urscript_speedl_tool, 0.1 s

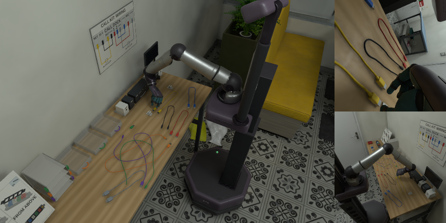R -82 1248 1278, -29 87 -41, 80 -2 -60, 12, tips 15 28 125, 15 66 126, 6 44 75, -10 40 67, -21 39 59. Base. Camera 2112, 0 72 70, 100 0 0

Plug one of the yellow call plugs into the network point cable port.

speedl(in_tool([0.048, -0.006, 0.034, -0.09, 0.01, -0.15]), a=5)
rq_move(223)
set_thumb([0.000, 0.000, 0.000])
set_index([0.000, 0.000, 0.000])
set_middle([0.000, 0.000, 0.000])
set_ring([0.000, 0.000, 0.000])
set_little([0.000, 0.000, 0.000])
set_base([0.000, 0.000, 0.00])
